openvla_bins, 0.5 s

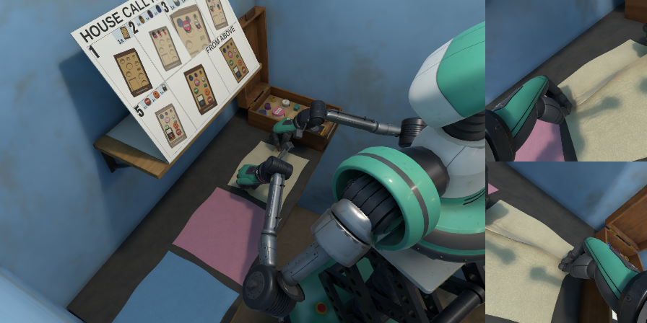R 139 -52 1202, -2 70 72, -86 -38 35, 0, tips 12 47 124, 22 45 124, 6 59 125, -10 43 56, -22 41 51. L 34 81 1099, 8 58 81, 85 38 -36, 0, tips 12 -41 122, 18 -45 122, 6 -45 63, -10 -42 56, -22 -42 51. Base. Camera 912, -3 -65 -76

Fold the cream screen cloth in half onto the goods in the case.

128 116 115 128 128 128 1 128 128 128 128 128 128 128 128 128 128 128 128 128 128 128 129 116 113 128 128 128 0 126 142 136 125 113 137 128 129 137 128 129 136 128 130 135 128 128 128
